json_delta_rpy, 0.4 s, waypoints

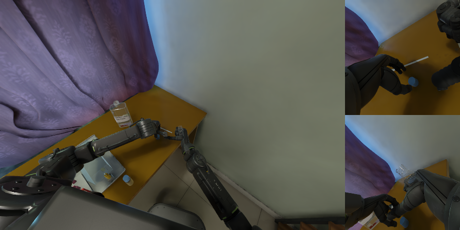R 477 116 870, 26 96 -8, 97 -25 6, 29, tips 13 -12 103, 17 31 56, 5 30 55, -9 27 50, -20 33 46. L 481 202 806, 0 -1 -100, -98 -18 0, 38, tips 13 -14 104, 20 -64 106, 5 -65 105, -8 -34 56, -17 -33 50. Base. Head 14 49. Camera 129 21 1398, 64 16 -75, 25 -97 0

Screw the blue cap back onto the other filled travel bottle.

{"right": {"position": {"x": -0.1, "y": 0.0, "z": 0.1}, "rotation": {"roll": -0.1, "pitch": 0.0, "yaw": 0.1}, "grip": 0.42, "thumb": {"thumb_x": -0.1, "thumb_y": -0.1, "thumb_z": 0.3}, "index": {"index_x": 0.1, "index_y": 4.4, "index_z": -5.4}, "middle": {"middle_x": -0.4, "middle_y": 5.7, "middle_z": -3.7}, "ring": {"ring_x": -0.9, "ring_y": 4.1, "ring_z": -6.7}, "little": {"little_x": 3.7, "little_y": 0.5, "little_z": -0.2}}, "left": {"position": {"x": -0.8, "y": -0.3, "z": -37.9}, "rotation": {"roll": 0.4, "pitch": 0.2, "yaw": -0.5}, "thumb": {"thumb_x": -0.4, "thumb_y": 0.1, "thumb_z": 0.3}, "index": {"index_x": 0.0, "index_y": -0.2, "index_z": 0.0}, "middle": {"middle_x": 0.0, "middle_y": 0.2, "middle_z": 0.4}, "ring": {"ring_x": -0.1, "ring_y": 0.0, "ring_z": 0.2}, "little": {"little_x": -0.5, "little_y": 0.0, "little_z": -0.6}}, "head": {"pan": -0.2, "tilt": 0.0}}
